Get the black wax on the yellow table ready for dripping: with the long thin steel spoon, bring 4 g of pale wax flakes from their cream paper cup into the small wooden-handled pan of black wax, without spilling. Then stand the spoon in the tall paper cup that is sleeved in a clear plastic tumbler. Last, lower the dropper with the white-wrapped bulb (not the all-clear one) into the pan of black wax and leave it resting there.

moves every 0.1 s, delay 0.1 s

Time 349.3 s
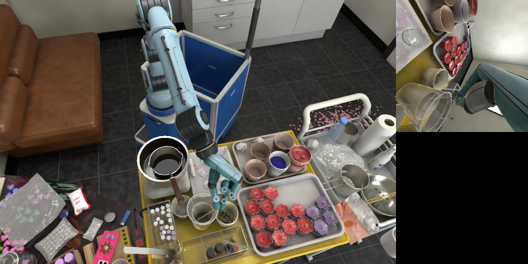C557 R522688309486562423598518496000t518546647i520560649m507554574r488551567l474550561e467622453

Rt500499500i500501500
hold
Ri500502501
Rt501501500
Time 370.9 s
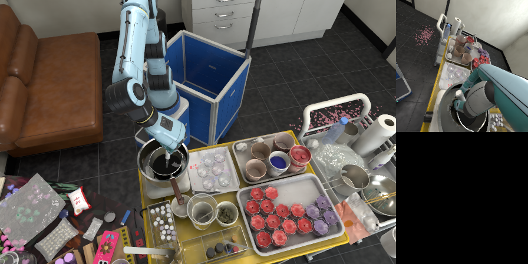C557 R480681359483598506598517487006t518538648i520571649m508554575r488551567l474549561e455618463

Rt500494500i499508500m500498505r500497504l500499502
Rt500496500m500496507r500496505l501498506
Rm500500506r500498507l500499504
Rm500500504l501497504
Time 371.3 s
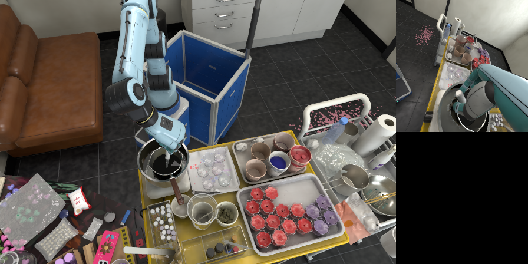C557 R480681359483598506598517487015t518532648i519578649m508551580r488548570l474548564e455618463

Rm500500503r500500503l501498504
Rm500500503r500500503
Rm500500503
Rm500500503r500500502l500501501
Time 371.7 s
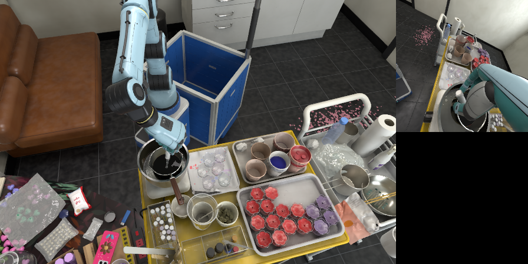C557 R480681359483598506598517487016t518532648i518579649m508551584r488548576l475546569e455618463

Rm500500503l500501501
Rr500500501
hold
R500498500t500498500i499502500
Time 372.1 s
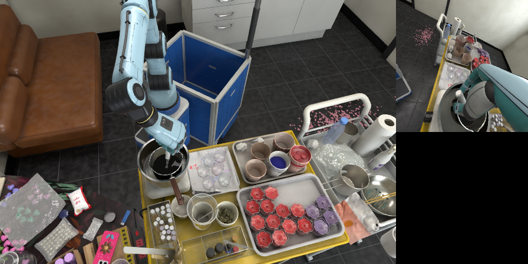C557 R480681359483598506598517487016t518532648i518579649m508551588r488548578l474546570e455618463

R501490500t500494500i499506500
R502479501t500491500i500509500
R503469503t500492500i500508500
R502461507
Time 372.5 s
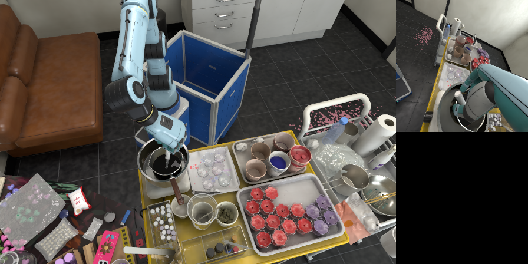C557 R481678359483598506598517487024t518526648i518585649m508551588r488548578l474547571e455618463

R502452514
R501445520
R501440524
R501442524
